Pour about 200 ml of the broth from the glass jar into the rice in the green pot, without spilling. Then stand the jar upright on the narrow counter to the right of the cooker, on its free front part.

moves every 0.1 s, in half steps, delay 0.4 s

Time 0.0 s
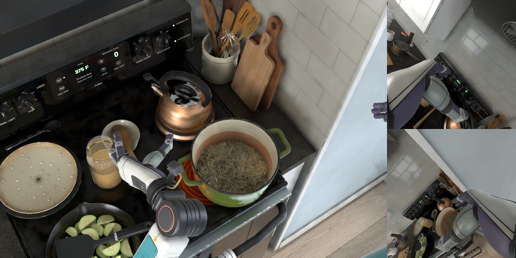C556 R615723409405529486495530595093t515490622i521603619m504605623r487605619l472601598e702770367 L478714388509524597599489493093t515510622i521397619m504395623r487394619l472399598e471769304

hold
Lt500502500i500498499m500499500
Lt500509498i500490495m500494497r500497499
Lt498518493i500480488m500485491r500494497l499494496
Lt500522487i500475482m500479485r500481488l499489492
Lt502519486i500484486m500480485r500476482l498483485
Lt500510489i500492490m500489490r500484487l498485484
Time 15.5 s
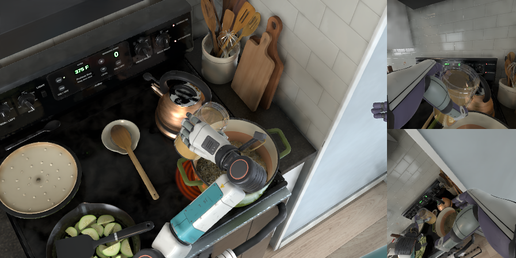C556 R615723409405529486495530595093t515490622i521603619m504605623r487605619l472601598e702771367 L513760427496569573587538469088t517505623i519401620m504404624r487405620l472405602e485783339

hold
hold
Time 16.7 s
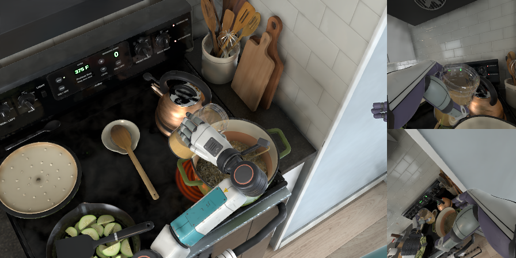C556 R615723409405529486495530595093t515490622i521603619m504605623r487605619l472601598e702770367 L511761427480565573575559468087t520505623i518401620m504405624r488405620l472405602e482781336

L505514496499500533500e496498492
L505516496499500533500t498451494m501512499r500496500e497500493
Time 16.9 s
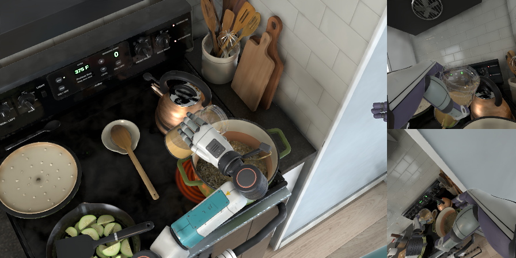C556 R615723409405529486495530595093t515490622i521603619m504605623r487605619l472601598e702770367 L511763427472563572567567468087t521505623i518401620m503405624r488409620l472405602e482780335

L506518499499500533500t497451494i502521503r500504500e499504494
L508518498499500533500e501506496
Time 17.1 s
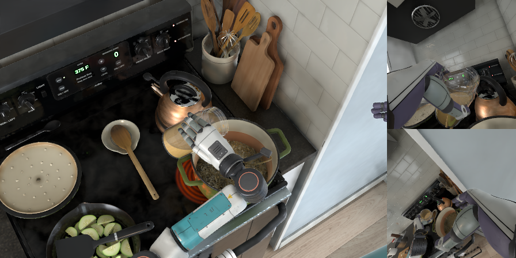C556 R615723409405529486495530595093t515490622i521603619m504605623r487605619l472601598e702770367 L511764427464559572558575468087t521505623i518401620m503405624r488409620l472405602e481780334

L508520498500500532500e501506496
L508518498500500532500t497451494r500498500e501504496
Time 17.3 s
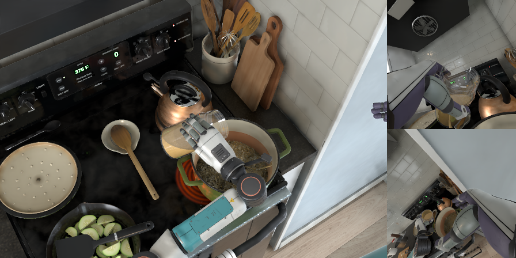C556 R615723409405529486495530595093t515490622i521603619m504605623r487605619l472601598e702770367 L511766427457555572548581467087t521505623i518401620m504405624r488405620l472405602e481780333

L508510498500500529500i501520503r500496500
L508502496500500524500
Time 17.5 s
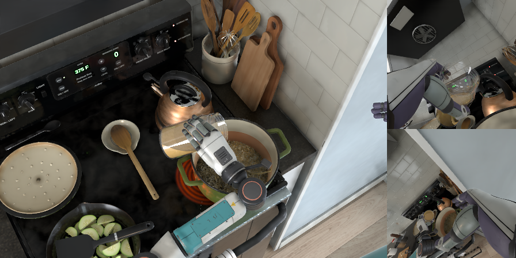C556 R615723409405529486495530595093t515490622i521603619m504605623r487605619l472601598e702770367 L511769427451549571538586467087t521505623i519401620m504405623r488408620l472405602e481781332

L507498497499500519500t498451494r500504500
L504494498499500512500
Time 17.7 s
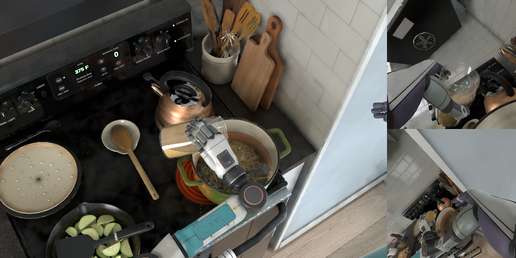C556 R615723409405529486495530595093t515490622i521603619m504605623r487605619l472601598e702770367 L512771427445544571528590467087t521505623i519401620m504405623r488409620l472405602e481781332

L503492499500500507500
L501494498501500503500r500496499
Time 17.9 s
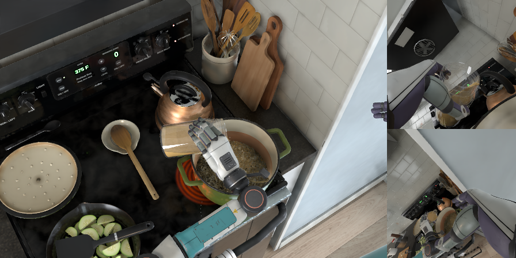C556 R615723409405529486495530595093t515490622i521603619m504605623r487605619l472601598e702770367 L513772427441539571520592467087t521505623i519401620m504405623r488406620l472405602e481782332

L498496496501500491500
L495494497502500479500
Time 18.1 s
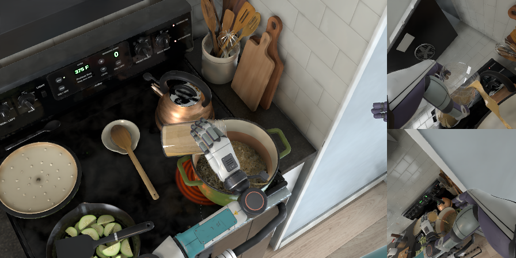C556 R615723409405529486495530595093t515490622i521603619m504605623r487605619l472601598e702770367 L513772427440536571516593466087t521505623i519401620m504405623r488409620l472405602e481782332

L492482497502500472500
L492472497501500467500
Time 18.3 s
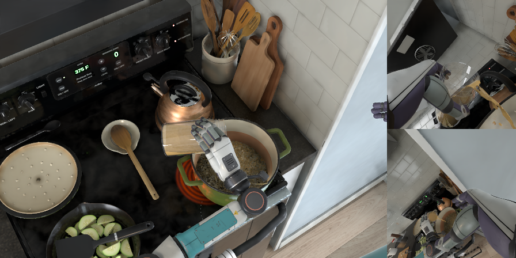C556 R615723409405529486495530595093t515490622i521603619m504605623r487605619l472601598e702770367 L513772427440536571515593466087t521505623i519401620m504405623r488409620l472405602e481782332

L492468497502500465500
L493468496502500465500e497488508
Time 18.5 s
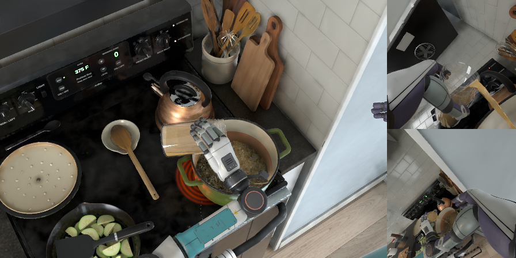C556 R615723409405529486495530595093t515490622i521603619m504605623r487605619l472601598e702770367 L512772427443540571523591467087t521505623i519401620m504405623r488406619l472405602e481782332

L495468497502500465500e499488509
L497468498502500465500e501490510
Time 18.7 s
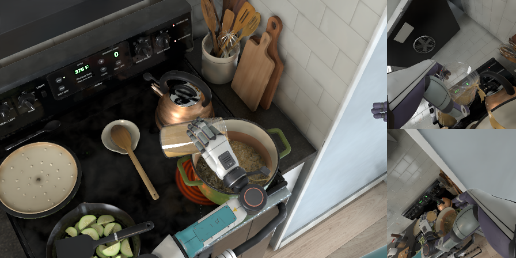C556 R615723409405529486495530595093t515490622i521603619m504605623r487605619l472601598e702770367 L511770427449548571535588467087t520505623i519401620m504405623r488405619l472405602e481781332

L498472496502500465500
L498476496502500465500
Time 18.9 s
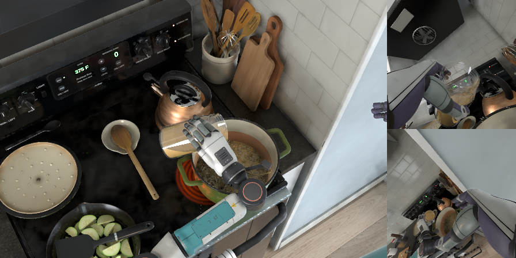C556 R615723409405529486495530595093t515490622i521603619m504605623r487605619l472601598e702770367 L511767427456554572547582467087t520505623i519401620m504405623r488405619l472405602e481780333

L499480497501500467500
L502484497501500469500
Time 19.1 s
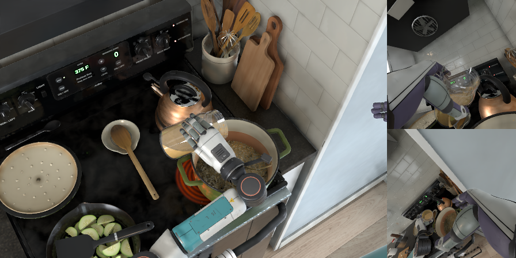C556 R615723409405529486495530595093t515490622i521603619m504605623r487605619l472601598e702770367 L511764427464559572559574468087t520505623i519401620m504405623r488405619l472405602e481779334

L504486498502500472500t502452494m500513499
L504488498501498474500
